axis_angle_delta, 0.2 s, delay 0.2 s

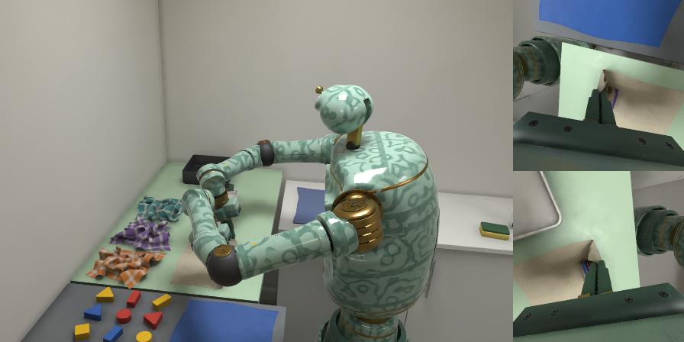R 465 -78 57, -31 -1 -95, -95 0 31, 2. L 461 93 58, -30 0 -95, 95 1 -30, 2. Base. Camera 208 1188 857, 13 -91 -40, -99 -15 3

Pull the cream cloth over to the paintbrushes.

right position: 2.2 0.1 -0.8; rotation: 0.01 1.00 0.01 9.7; gripper: 0.0
left position: 2.2 0.0 -0.7; rotation: -0.03 1.00 0.00 9.5
base: 0.0 0.0 0.0
